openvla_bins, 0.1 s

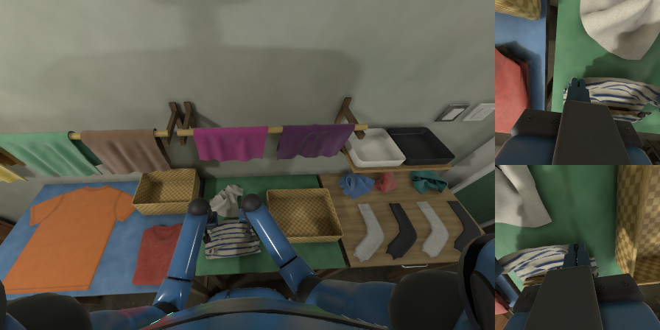R 12 260 866, -1 54 84, 100 -3 3, 7. L -169 275 856, 0 55 84, 100 -4 3, 2. Base. Head -3 52. Camera 1684, 0 -62 -78

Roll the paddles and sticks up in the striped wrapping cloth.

129 129 123 133 128 128 19 128 129 123 132 127 129 7 128 128 128 128 128
